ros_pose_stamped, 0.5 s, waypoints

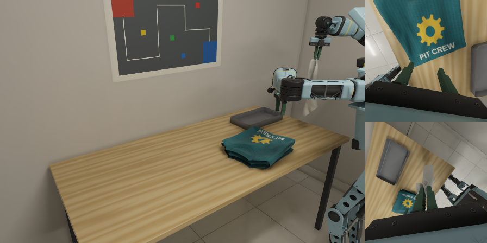R 460 -94 501, 3 -1 -100, -74 -67 -2, 6. L 414 284 238, -1 0 -100, 88 -48 -1, 60. Base. Camera -446 1560 779, 76 -52 -39, -57 -82 -2
right_pose: {position: {x: 0.4603, y: -0.0936, z: 0.5011}, orientation: {x: -0.915, y: 0.403, z: -0.014, w: 0.003}}
right_gripper: {position: 0.0058}
left_pose: {position: {x: 0.4140, y: 0.2841, z: 0.2384}, orientation: {x: -0.861, y: -0.509, z: 0.003, w: 0.001}}
left_gripper: {position: 0.0599}
base: {forward: 0.0000, left: 0.0000, turn_left: 0.000}

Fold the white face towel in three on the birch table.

right_pose: {position: {x: 0.4630, y: -0.0937, z: 0.5509}, orientation: {x: -0.913, y: 0.398, z: -0.077, w: 0.038}}
right_gripper: {position: 0.0071}
left_pose: {position: {x: 0.4136, y: 0.2839, z: 0.2386}, orientation: {x: -0.861, y: -0.509, z: 0.003, w: 0.001}}
base: {forward: 0.0000, left: 0.0001, turn_left: 0.000}
